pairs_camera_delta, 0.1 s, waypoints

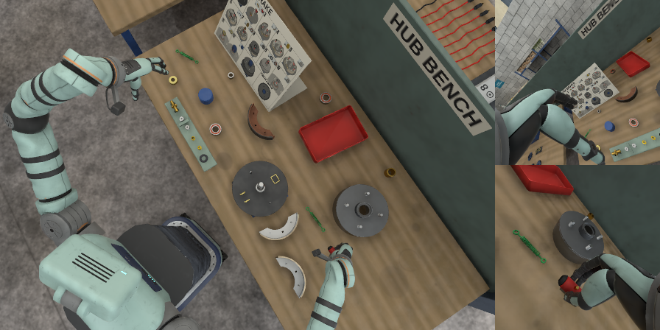R 302 303 1106, -16 31 94, 79 -53 31, 16, tips 12 24 104, 20 53 105, 5 53 105. L -242 -202 795, 0 19 98, -69 71 -14, 81, tips 13 10 103, 18 -89 104, 3 -90 105. Base. Camera 1235, 0 -19 -98

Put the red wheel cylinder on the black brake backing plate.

R: position x=-32 y=-43 z=+9 rotation rx=-0.1 ry=-0.2 rz=-0.5 grip=-14 thumb thumb_x=+2 thumb_y=+21 thumb_z=-7 index index_x=-1 index_y=-11 index_z=-4 middle middle_x=+0 middle_y=-10 middle_z=-4 | L: position x=+0 y=-1 z=+0 | base forward=+0 left=+0 turn_left=+0.0
